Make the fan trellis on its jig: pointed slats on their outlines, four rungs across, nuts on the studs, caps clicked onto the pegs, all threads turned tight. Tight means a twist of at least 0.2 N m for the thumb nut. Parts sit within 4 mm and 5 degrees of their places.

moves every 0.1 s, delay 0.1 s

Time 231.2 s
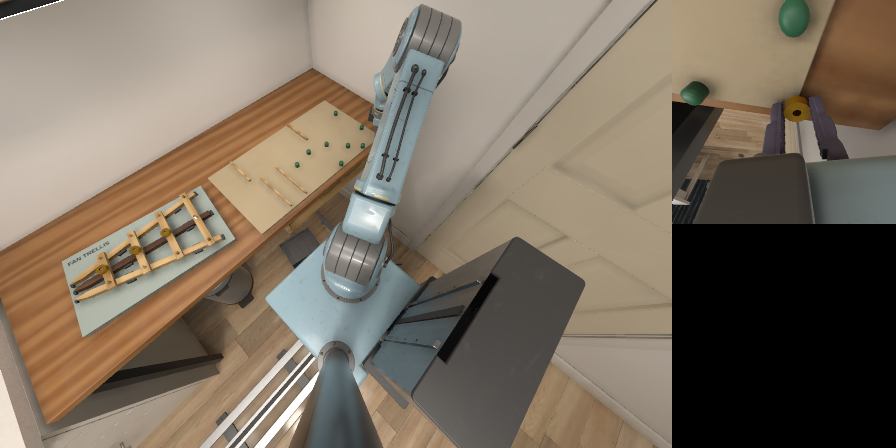C564 R539661430500600500533500594026e540554369

hold
hold
hold
R500495500
R500489500
R499477500500498500500
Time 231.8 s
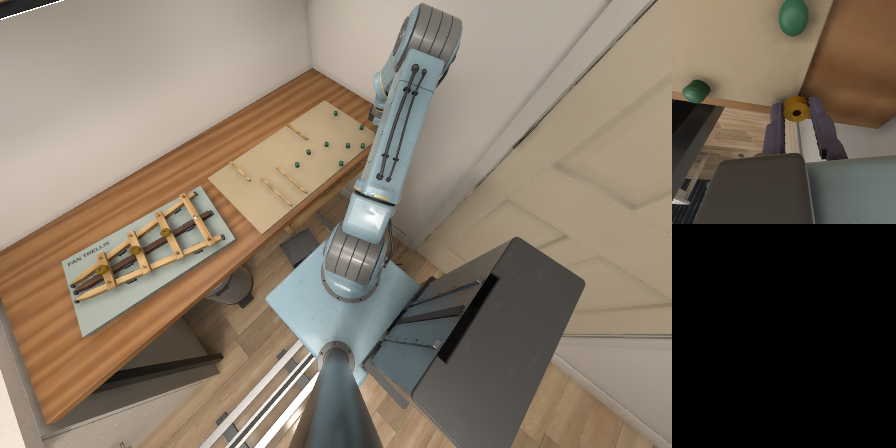C564 R539659429500600500533500594025e539554369

R496467498500495500500
R483465488500490500500
R467470478500486500500e490472479
R454483471500482500500e486475481
R450496468499480500500
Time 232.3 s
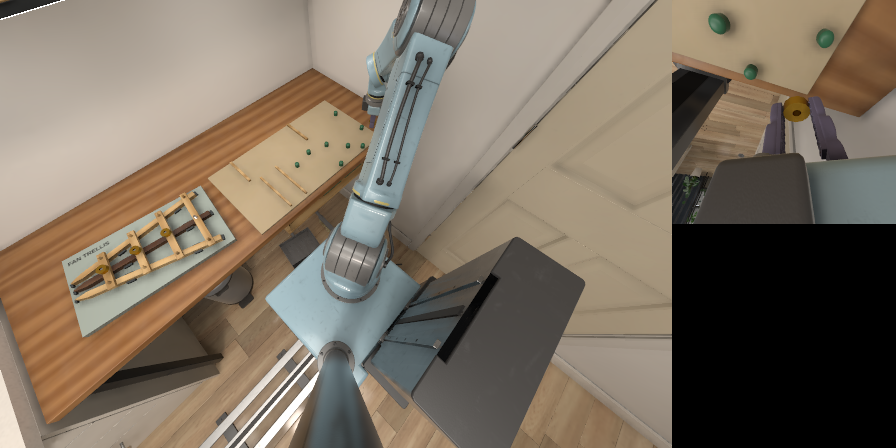C564 R529644423500600501516499599025e536542361

R447501467499479500500
R447501466500480500500
R447501465500479501500
R447501467500480501500
R447501467499480500500
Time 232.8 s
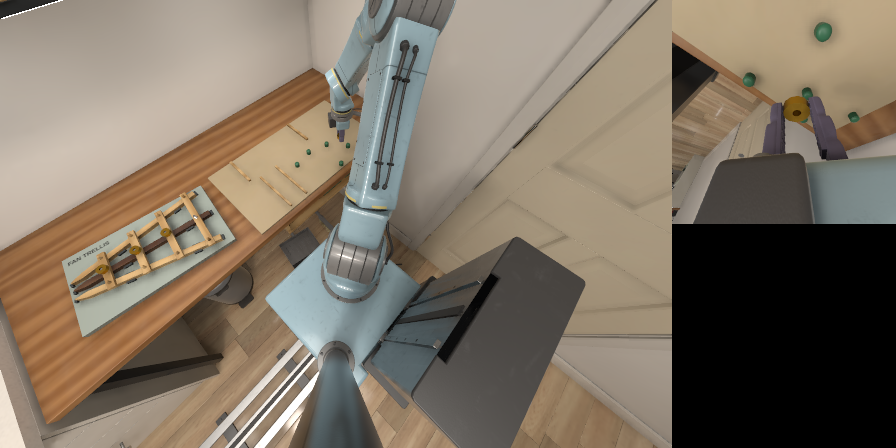C564 R500644404500600500476500597025e525533354

R446501466499479500500
R448500467500480500500
R447500466500480500500
R447501466500480500500
R448501466500480501500
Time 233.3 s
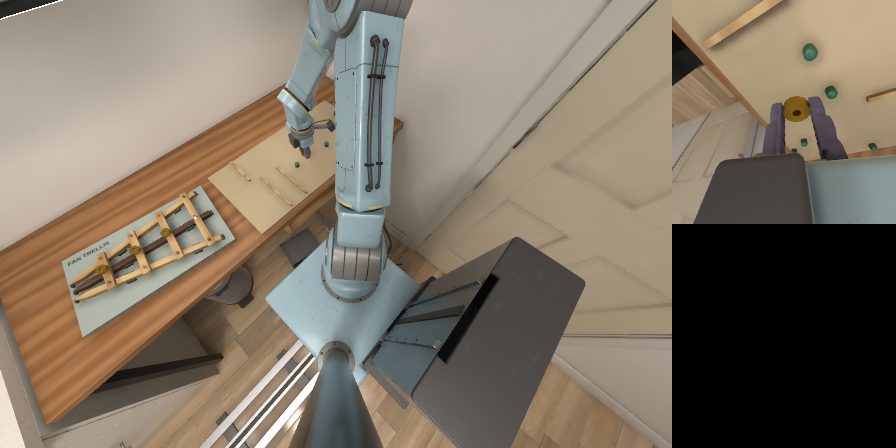C564 R471644385500600500441500580025e509529351

R447501466500479501500
R447501467500479500500
R447501467499480500500
R447501467499480500500
R447501466500479500500
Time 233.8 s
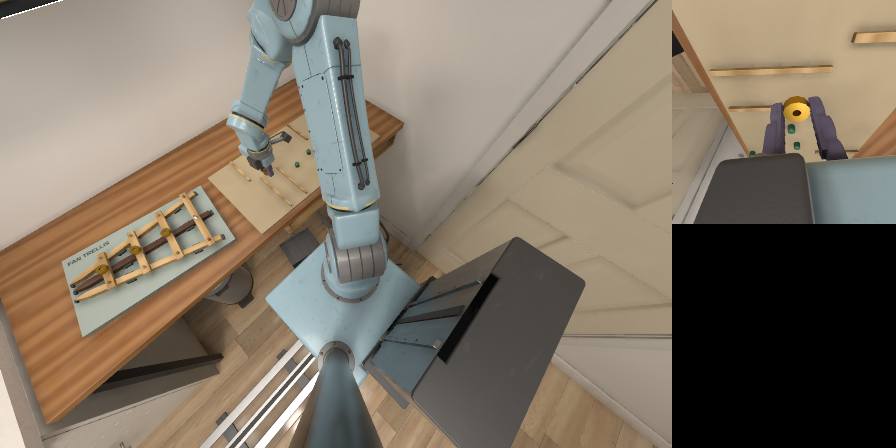C564 R441645366500600500414500552025e492530349

R446501465500479501500e467510500
R447500466500480501500e467512500
R448501467500480500500
R448501467500479500500
R450501468500479501500
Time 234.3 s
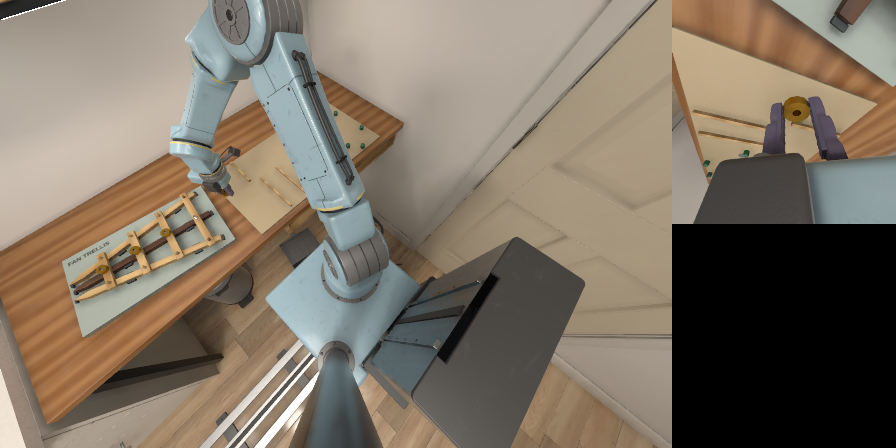C564 R412646347500600500401500514025e472536349

R457500472500481501500
R463500476500482500500
R473500483500486500500
R482501489500491500500
R492500495
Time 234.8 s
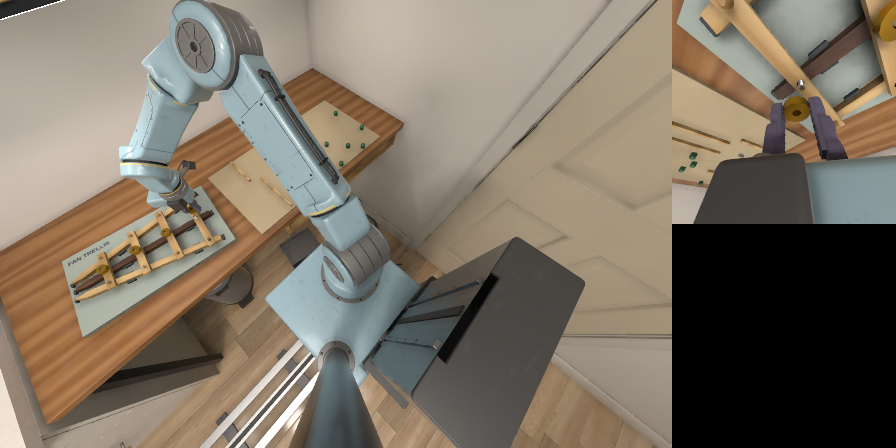C564 R392646334500600500402500482025e456543346

R497500498500499501500
hold
hold
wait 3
R500501500
R500503500
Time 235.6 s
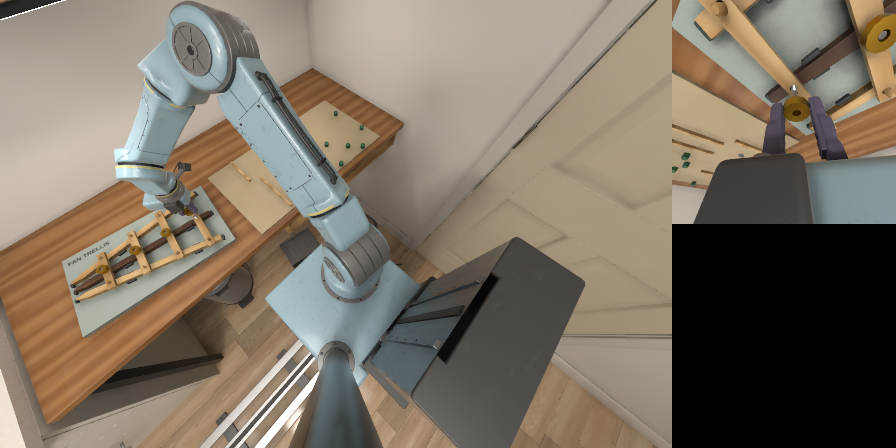C564 R391646333499600500402499480025e455544345

R500505500
R500506500
R500506500
R500506500
R500505499
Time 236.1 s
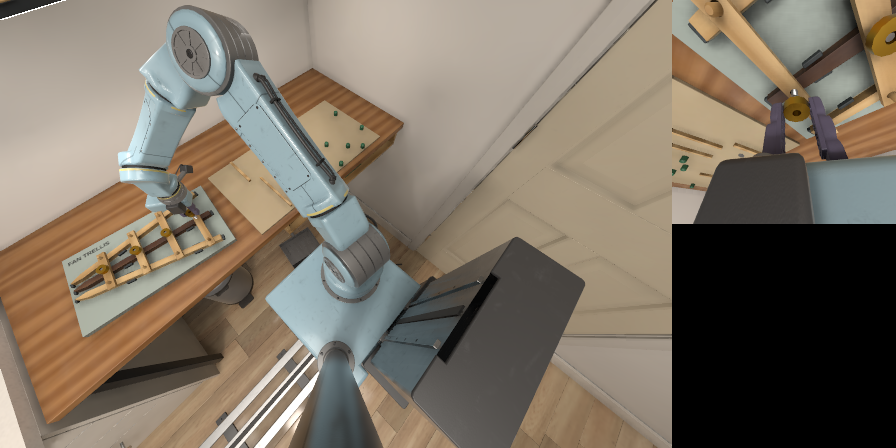C564 R391649333499600500402499480025e453546346

R500505499
R500505500
R500506500
R500505500
R500503500
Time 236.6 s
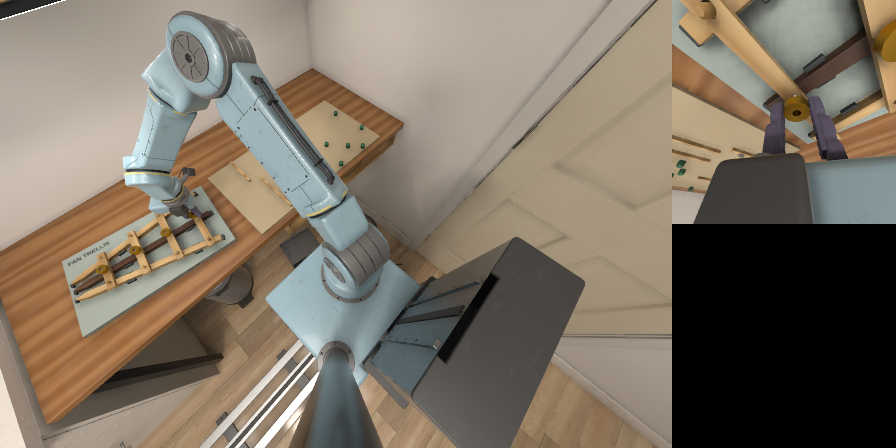C564 R391652333499600500402499480025e452547346

R500501500
hold
hold
R500501498500521500500
R499501495500543500500
R498501495500552500500
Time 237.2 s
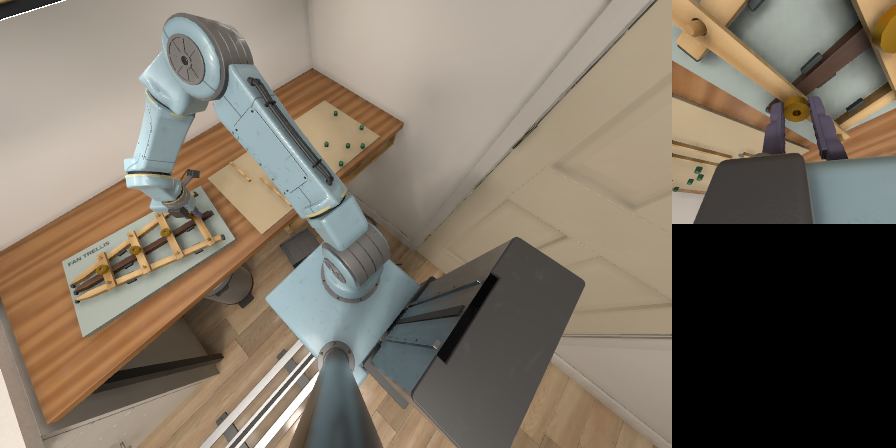C564 R391652333499600500400499502025e451547345

R497501495499553500500e494495486
R496501495499554500500e493496485
R495501496500555500500e491496482
R494501497500556499500
R494501498499558500500
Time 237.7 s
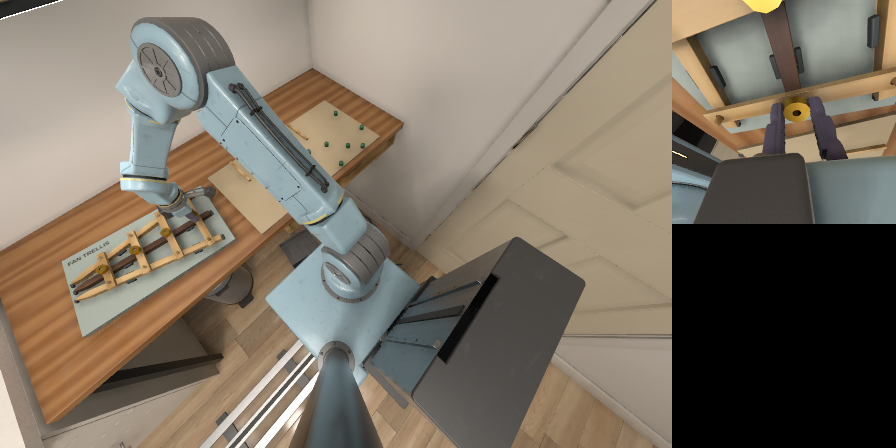C564 R389652330499600500449500586025e447543336

R493501499500559500500
R493501501499558499500
R494501502499558500500
R494500503500558500500
R495500504499559500500
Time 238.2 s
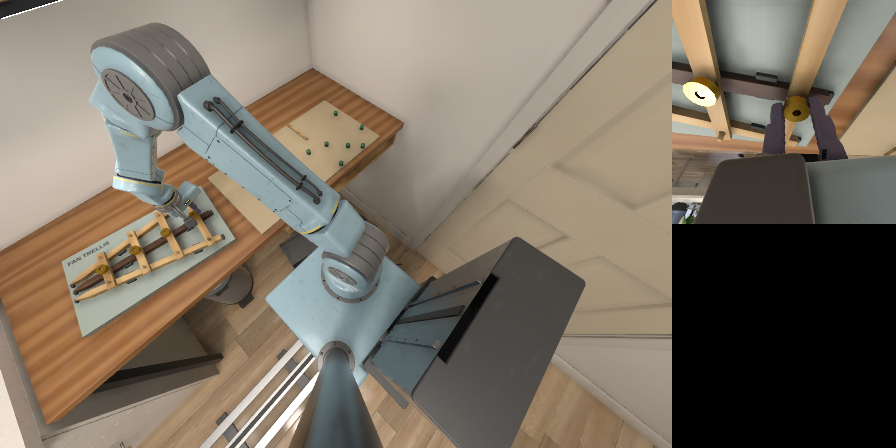C564 R386652330499600500556500583025e442542325

R496500505499558500500
R497500506500558500500
R499500506500559500500
R500500506499559500500
R501500506499559500500
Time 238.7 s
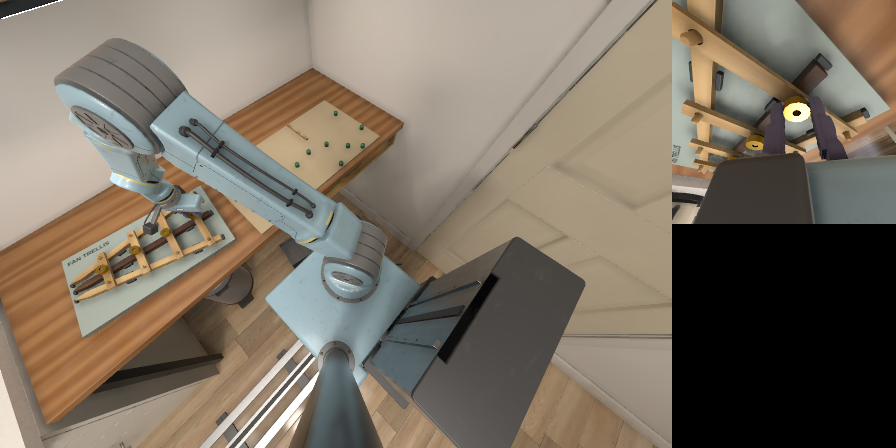C564 R385652333500600500599500487025e438542314

R503500505499558500500e494501485
R504500504500557500500e495501485
R505500503500558500500
R505500501499558500500
R505500500499556500500
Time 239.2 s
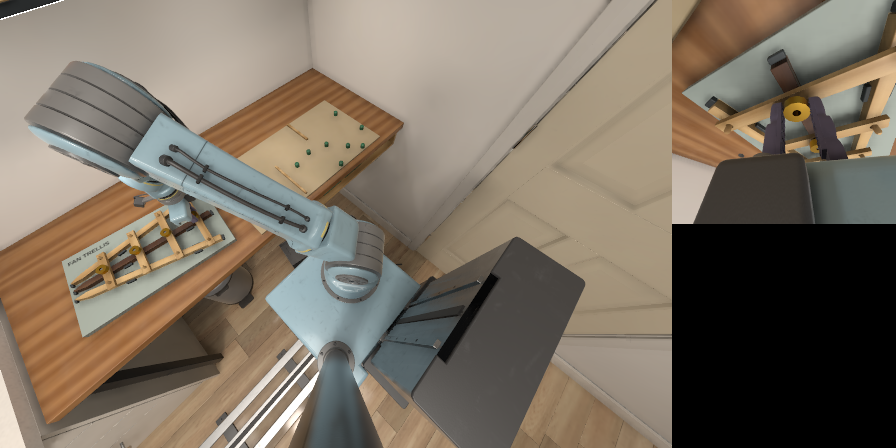C564 R387653336499600500531500405025e434543305

R505500499499552500500
R503500499499536500500
R501500499499514500500
hold
hold
